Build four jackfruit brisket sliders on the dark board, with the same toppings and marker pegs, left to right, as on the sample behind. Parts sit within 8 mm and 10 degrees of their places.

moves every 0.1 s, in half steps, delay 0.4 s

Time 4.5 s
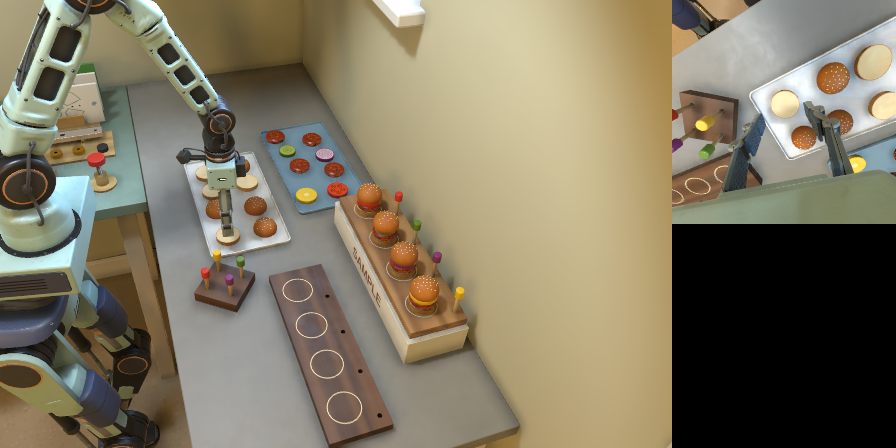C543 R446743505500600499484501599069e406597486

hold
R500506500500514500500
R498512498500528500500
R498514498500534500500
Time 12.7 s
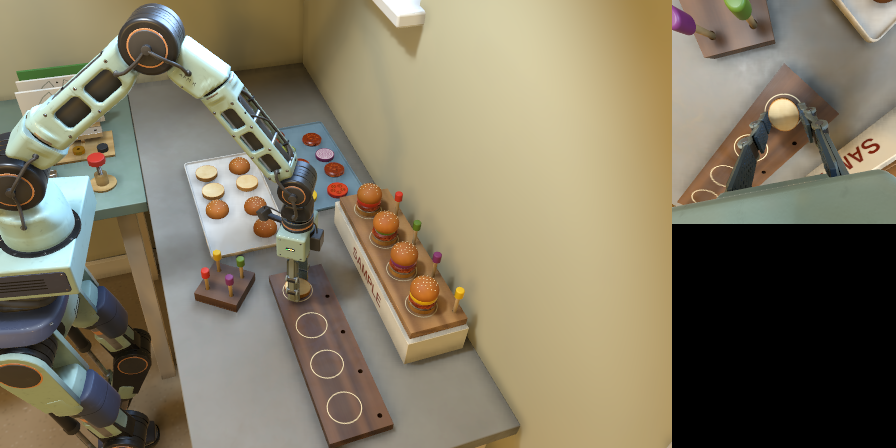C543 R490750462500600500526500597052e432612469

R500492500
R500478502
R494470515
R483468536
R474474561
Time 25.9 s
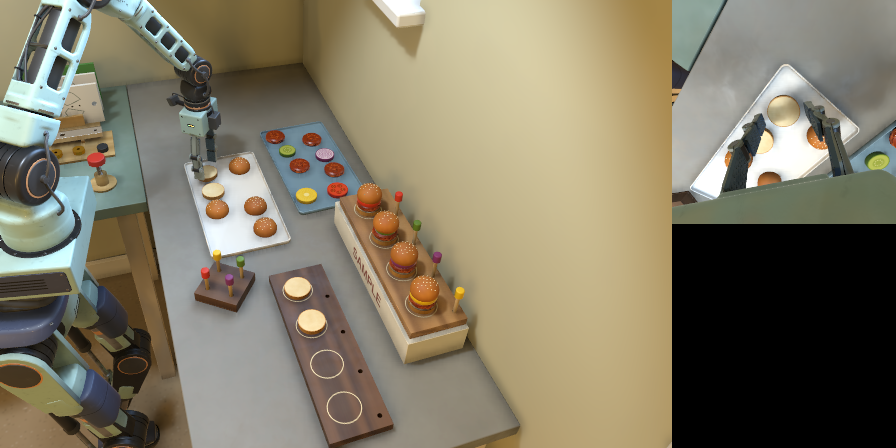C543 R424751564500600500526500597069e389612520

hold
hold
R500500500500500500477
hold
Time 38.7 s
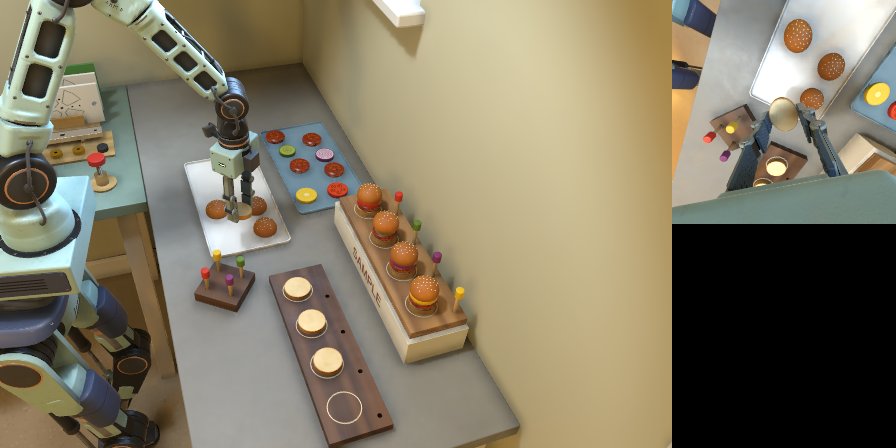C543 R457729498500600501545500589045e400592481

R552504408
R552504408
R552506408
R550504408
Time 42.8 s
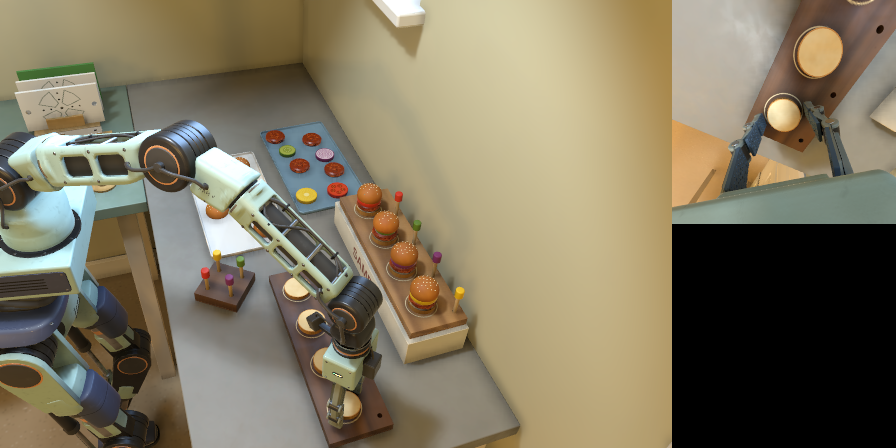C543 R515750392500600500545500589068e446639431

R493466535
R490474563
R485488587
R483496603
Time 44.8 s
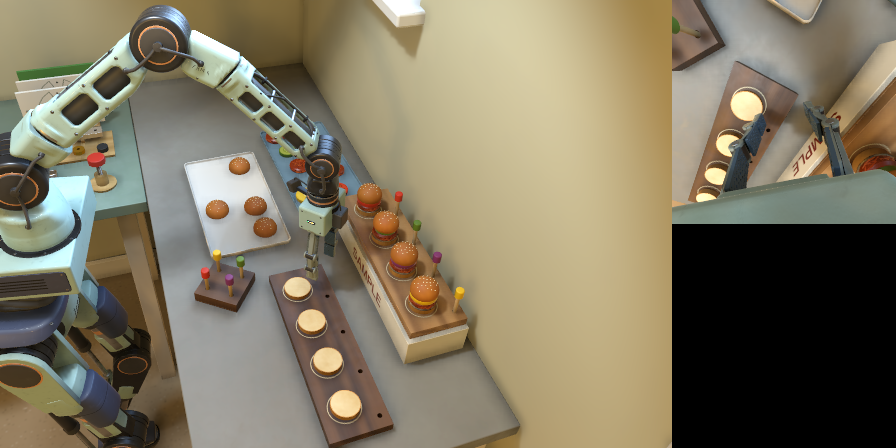C543 R501742476500600500545500589068e433615477

R482500605
R482502607
R482500607
R482500607502500500500
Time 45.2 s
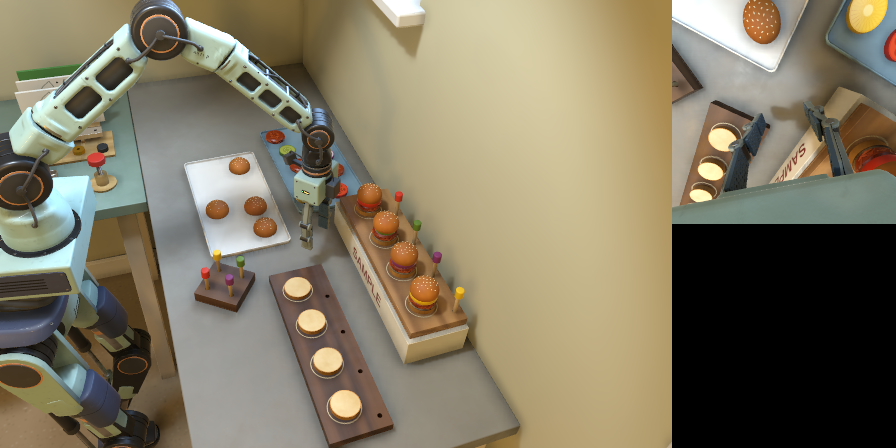C543 R498743499500600499545500589068e429616488

R482500605
R482500607
R482502609
R482502607
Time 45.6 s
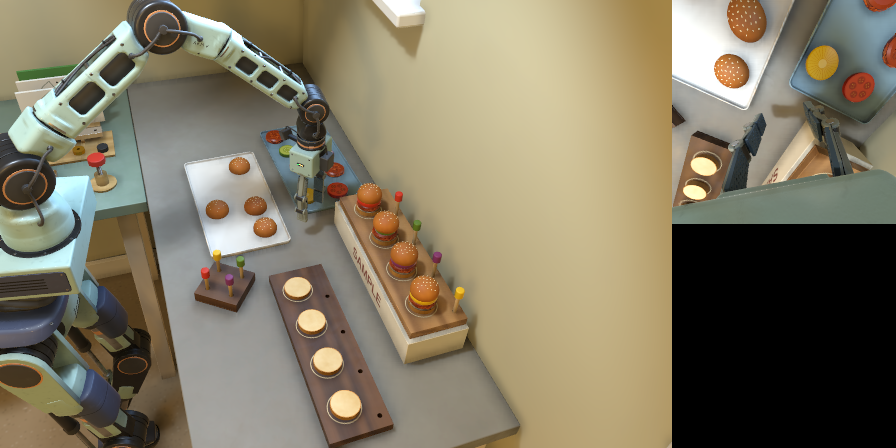C543 R494743522500600499545501589068e426620499

R484500605
R485500603
R483502603
R484508593
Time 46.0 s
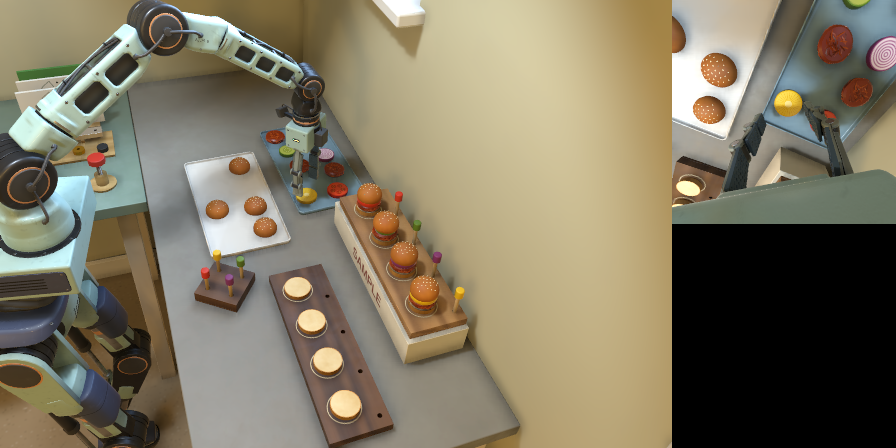C543 R491743546500600500545500589068e423626509

R489514571
R494516544502500500500
R497510520
R501504504
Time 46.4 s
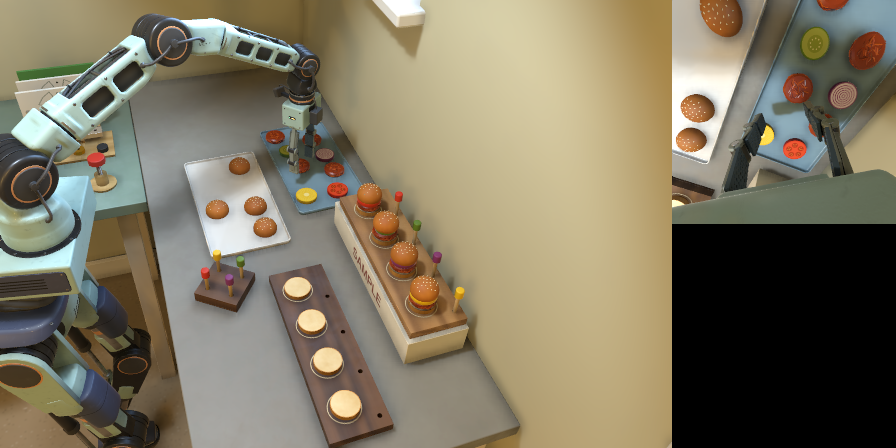C543 R487743568500600499545500589068e421637518

hold
R500502500
hold
hold
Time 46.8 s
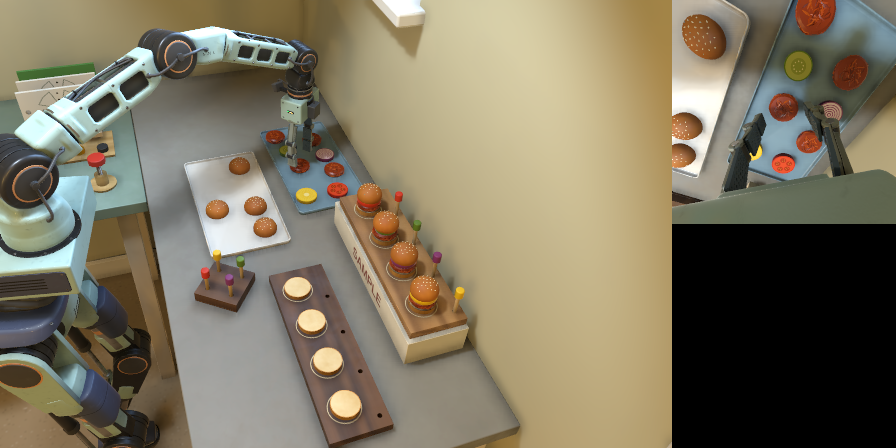C543 R486746576500600500545500589068e422647522

R500508500
R500518500
R500530500
R500532500
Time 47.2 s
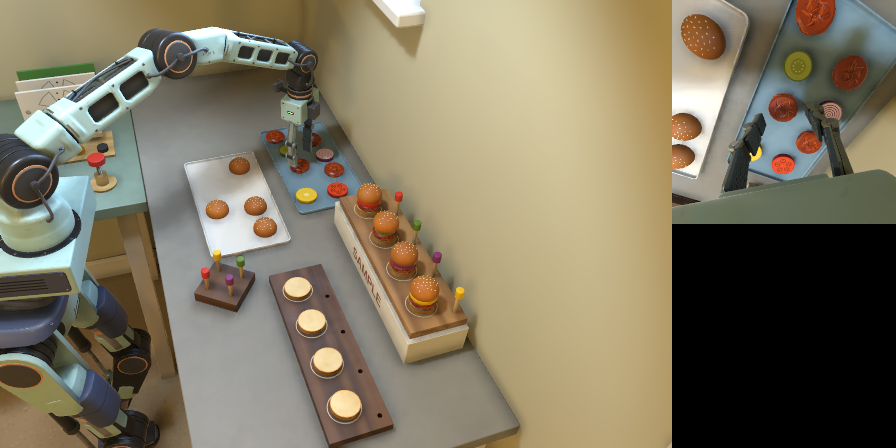C543 R486746576500600500545500589068e422647522

R500526500
R500516500
R500508500
hold
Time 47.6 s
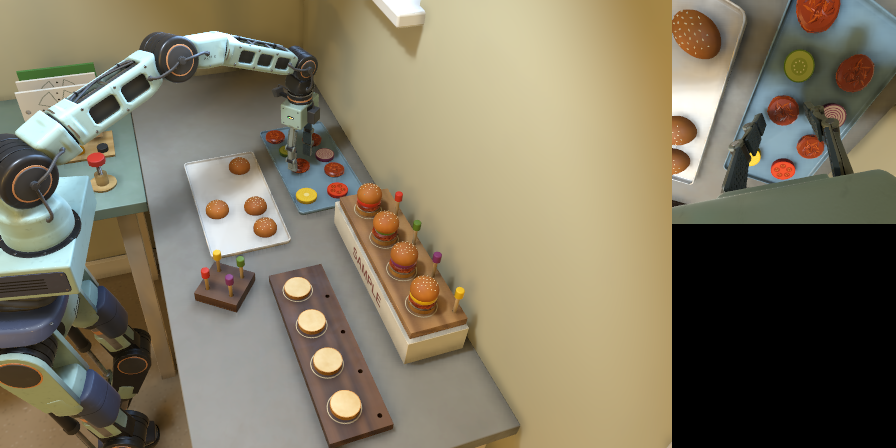C543 R486752576500600500545500589068e422650523

hold
R500498500500500500483
hold
R500500500
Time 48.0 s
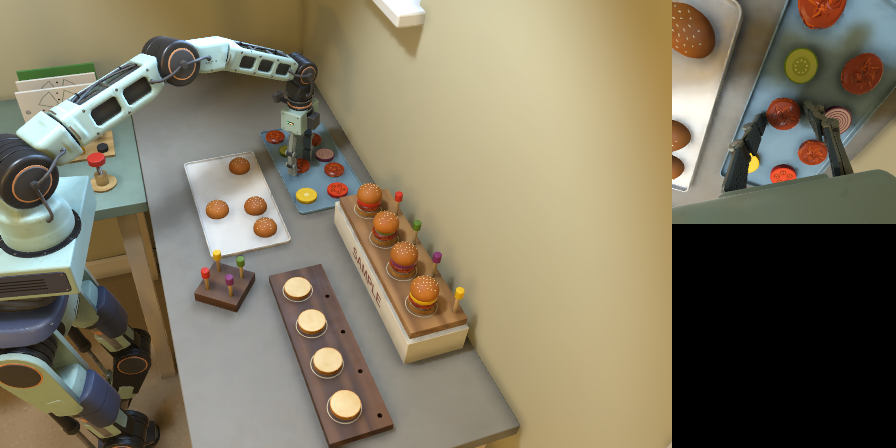C543 R486754576500600500545500589068e423651523

hold
R500500500500500500494
hold
R500498500
R500486500
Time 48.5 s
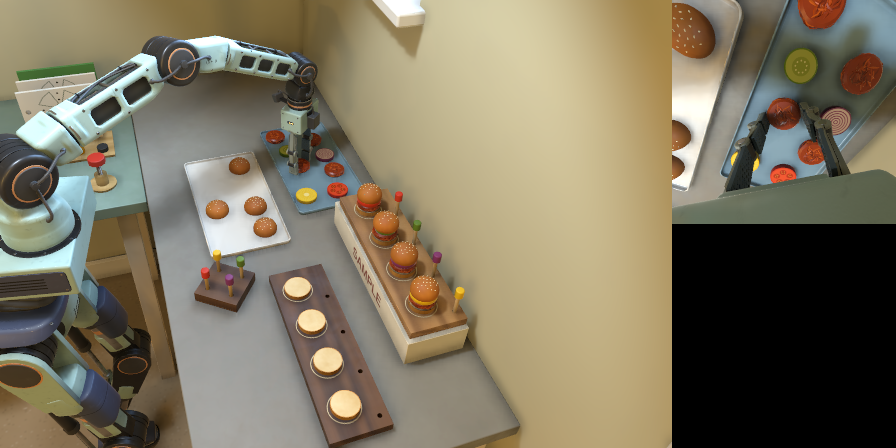C543 R486754576500600500545500589054e423651523

R501472494
R502462472500500500508
R501464444
R503474418e489426474
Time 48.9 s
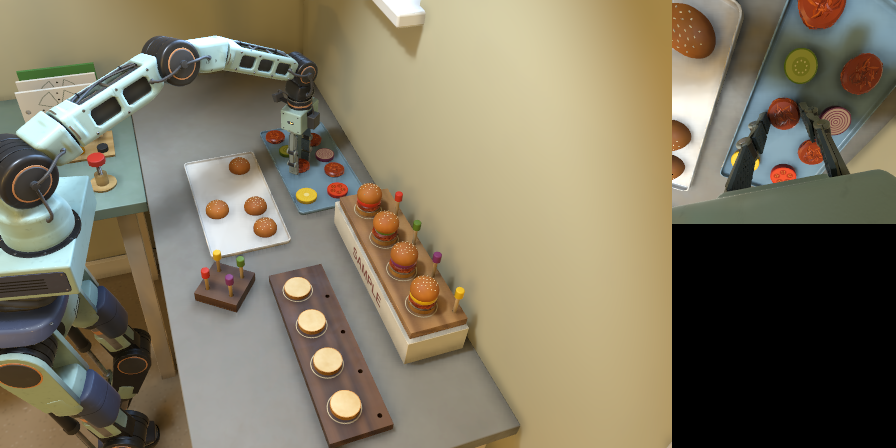C543 R486753576500600500545500589052e422650523

R505484402
R503490398
R503494398
R504494396
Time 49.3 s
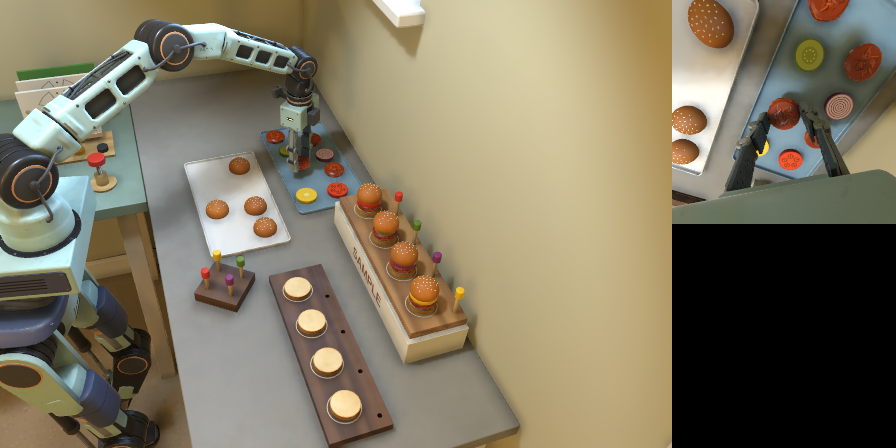C543 R486746568500600501545499589052e421641520

R506494396
R505494398
R505494398
R506494396
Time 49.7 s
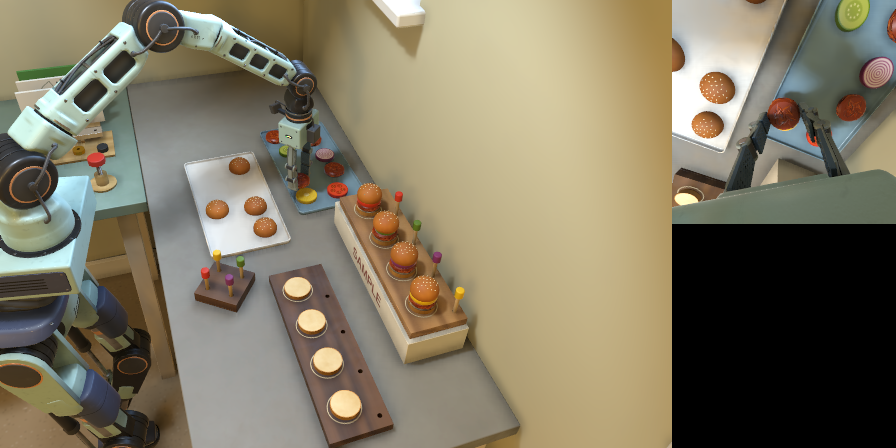C543 R487744546500600501545499589052e420626512

R504494396
R505494398
R505494398
R505494398
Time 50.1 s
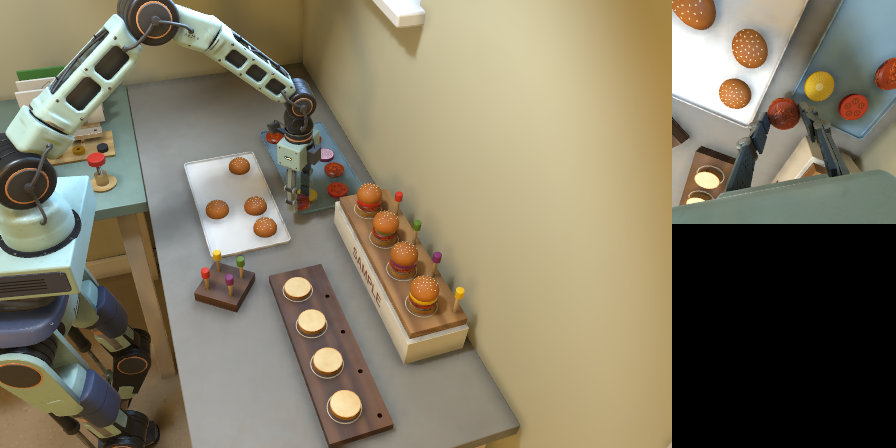C543 R488743520500600501545499589052e422616499

R504494396
R505494400
R505494398498500500500
R505494398
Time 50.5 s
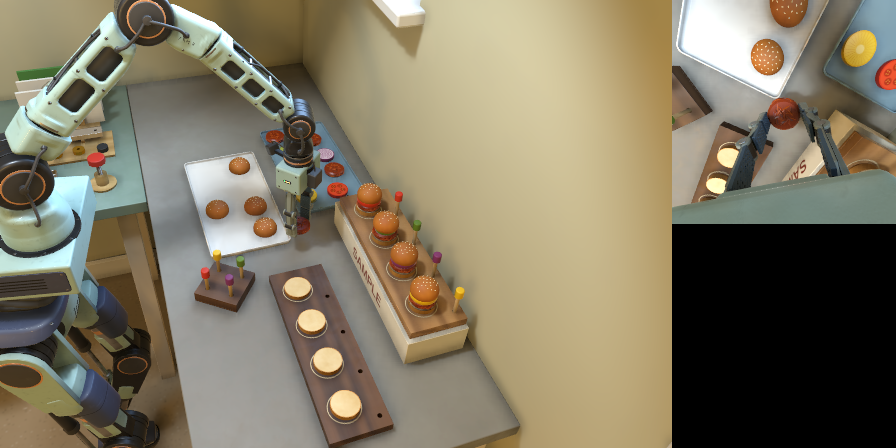C543 R488741501500600501545500589052e423611491

R505496402
R504502420
R504508442
R500510470
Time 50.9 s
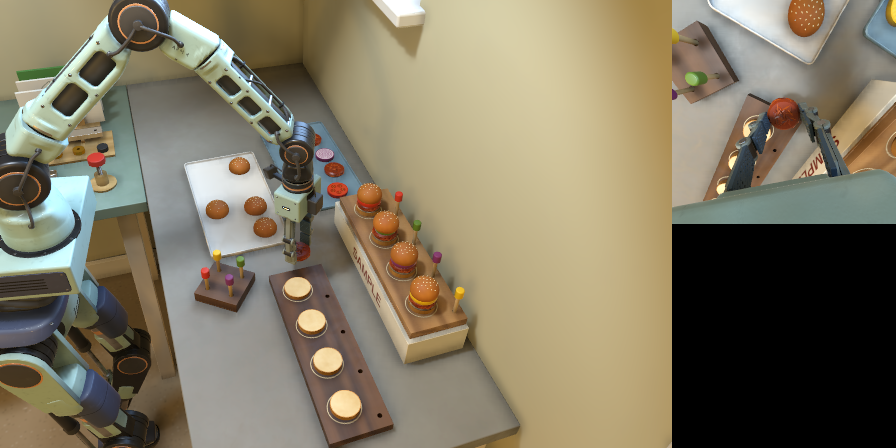C543 R489740478500600500545500589052e425608480

R499508490
hold
hold
hold
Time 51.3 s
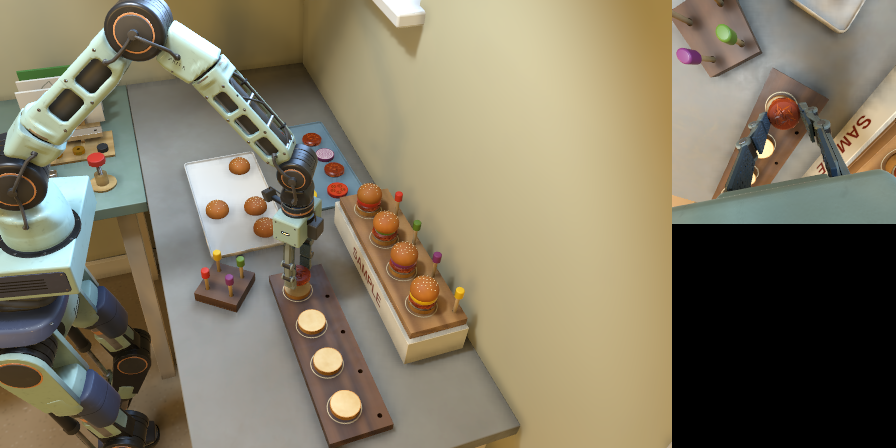C543 R490741463500600500545500589052e427607471

R500514500
R500526500
R502524500
R502512500
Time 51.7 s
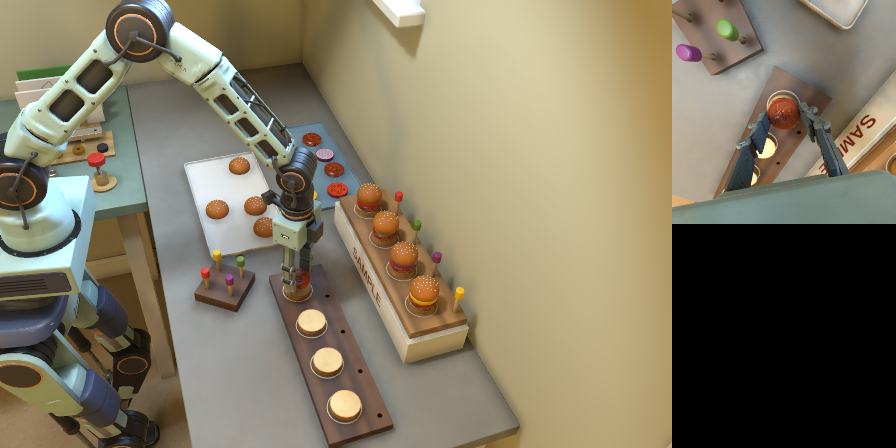C543 R489742462500600500545500589052e428608471

hold
hold
hold
R498500500500500500515
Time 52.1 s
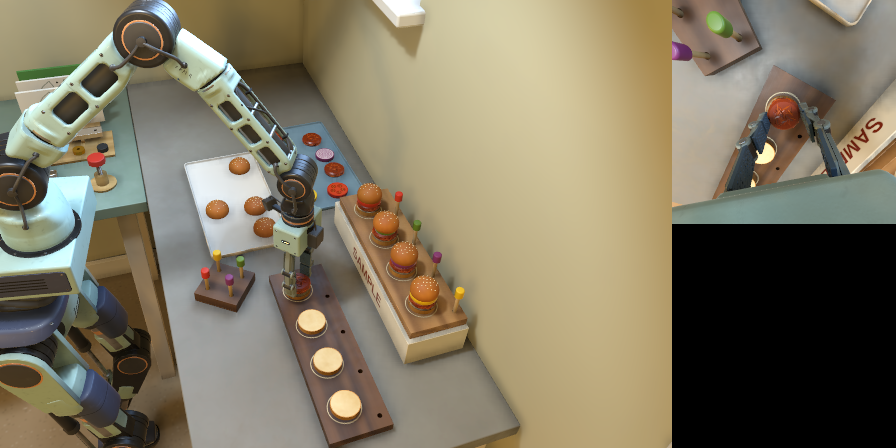C543 R490746462500600500545500589052e430610471

hold
R500500500
hold
R500492500
R500476500
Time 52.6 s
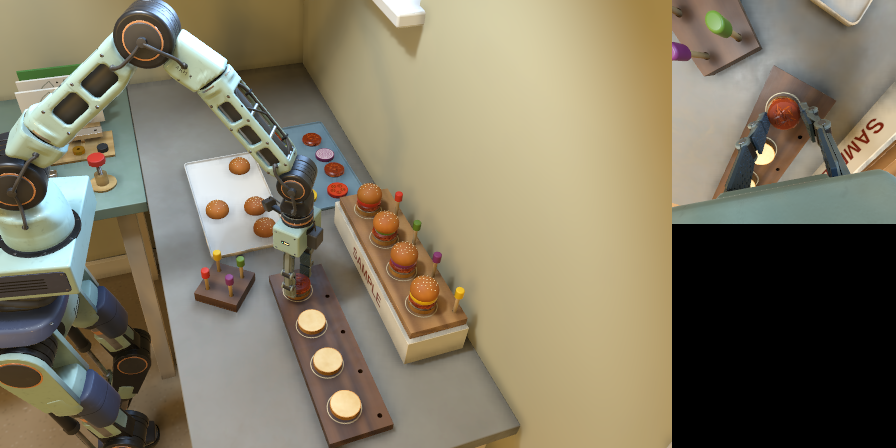C543 R489746462500600500545500589057e430610471

R501466508
R503466523
R506478547498498498500
R512490574499496496500
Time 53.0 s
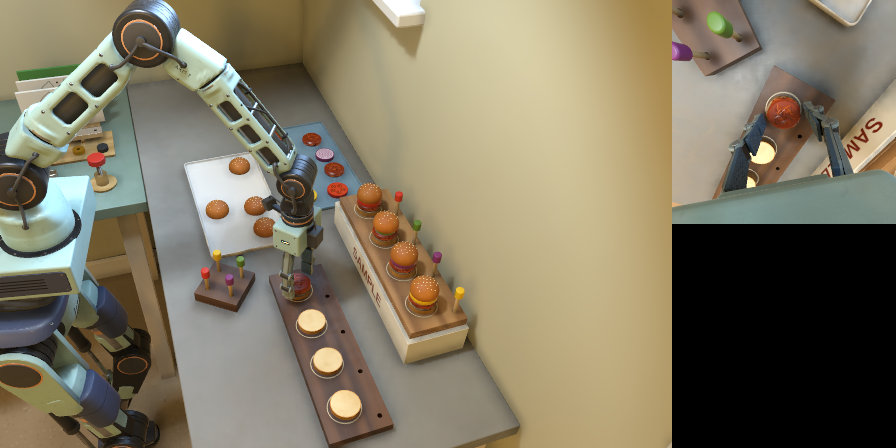C543 R490744462500600500545500589068e429609471

R516500595499494494500
R517504601497492494500
R517504605497492492500
R517504605497494492500
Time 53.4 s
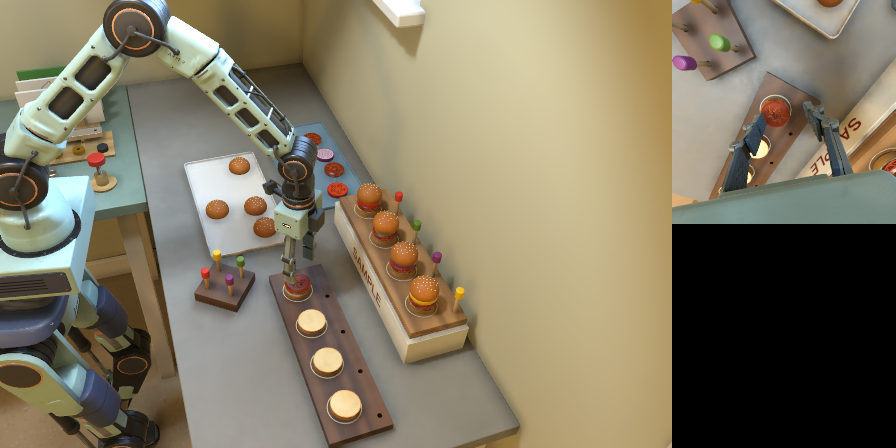C543 R491739472502600500544500590068e426607476

R517504603499494492500
R517506605499492492500
R517504605499492492500e488530561
R517504605499492492500
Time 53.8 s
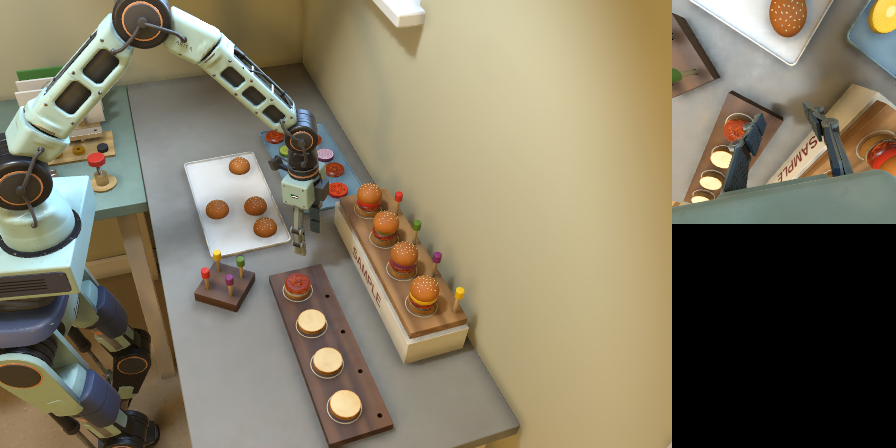C543 R495739495507600497539500592068e424610488

R517504603497492492500
R517504603497492492500
R518504607499492492500
R519504605499494492500
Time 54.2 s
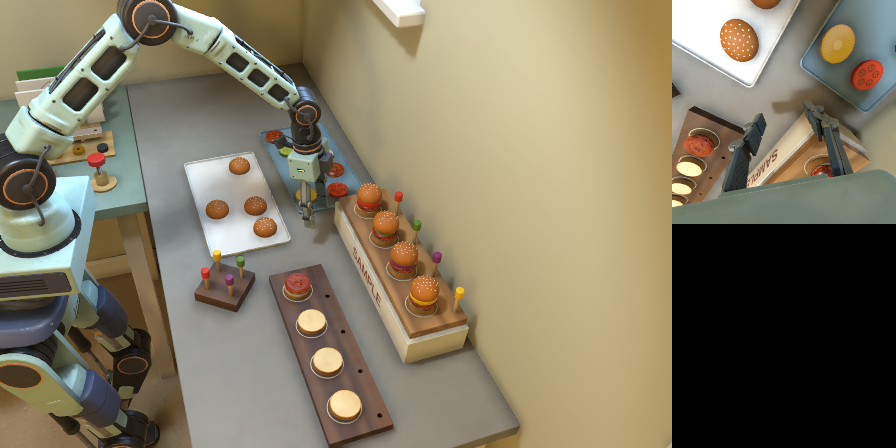C543 R498741515512599496534499594068e423615497

R519504603499494492500
R517504603499492492500
R517504603499492492500
R519506603499492492500
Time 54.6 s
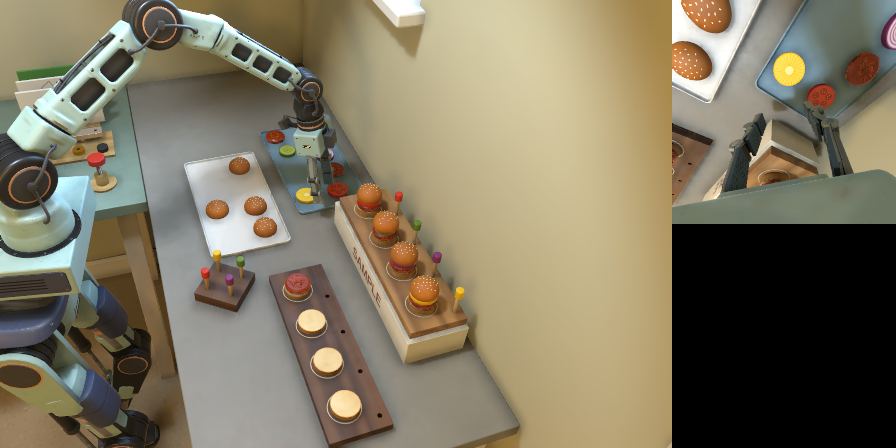C543 R503742540519598495529500596068e421627512

R516510591499494492500
R513516572499496494500
R510516546501496496500
R506512519
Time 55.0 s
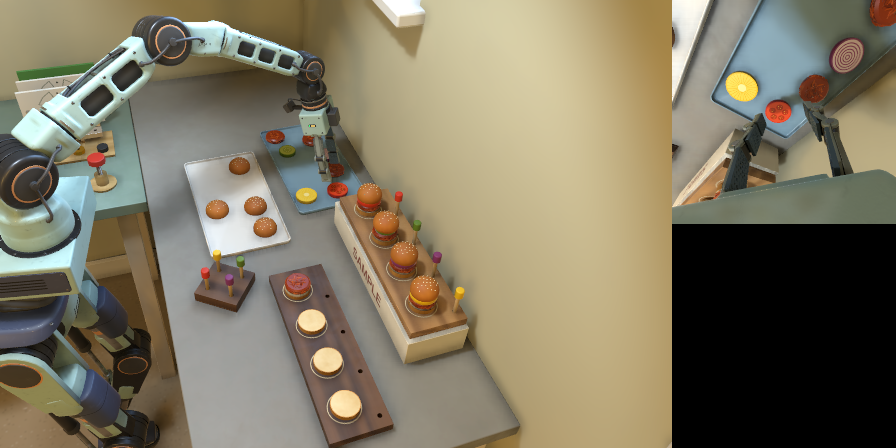C543 R506742560523597494524500597068e421638519

hold
R500500500
hold
hold
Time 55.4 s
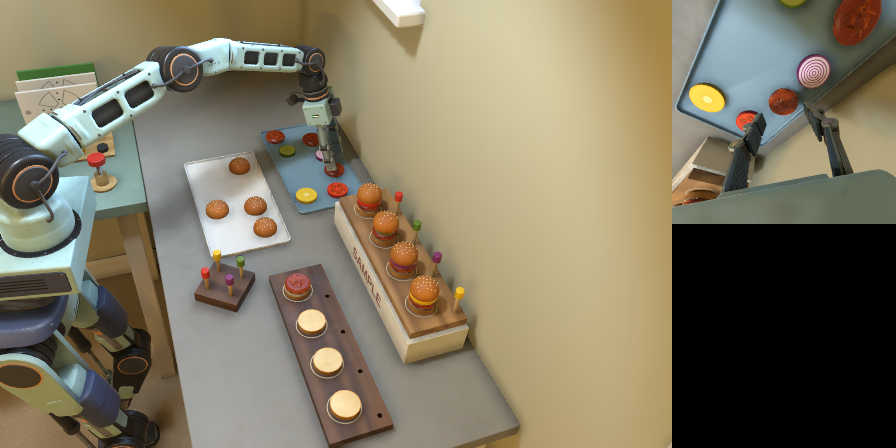C543 R509746573527596493521501598068e424655523

hold
R500508502
R500518502
R500528500
R502530500
